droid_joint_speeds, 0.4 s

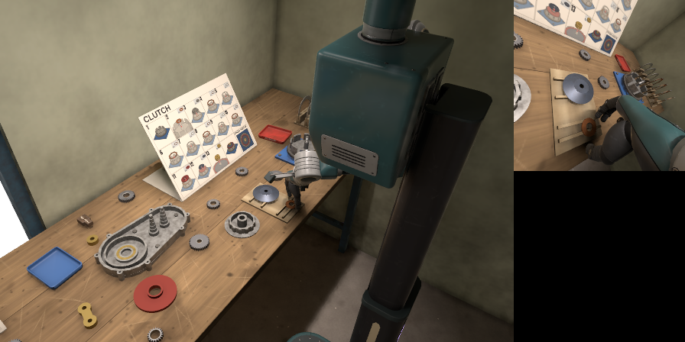R joints -24 24 -27 118 -27 -85 79, 276 -192 43, -10 -5 -99, 72 -70 -4, 50, tips 15 14 124, 23 79 125, 6 79 125, -10 40 66, -21 39 59. Torso joints 900. Base. Camera -150 643 861, 45 -66 -61, -82 -58 2

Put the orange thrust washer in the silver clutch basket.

[-0.07, 0.40, -0.10, 0.08, 0.20, 0.51, -0.20, 0.50, 0.000, 0.000, 0.000, 0.000, -0.003, 0.000, 0.000, 0.000, 0.000, 0.000, 0.000, 0.000, 0.000, 0.000, 0.000, 0.000, 0.000, 0.000, 0.000]
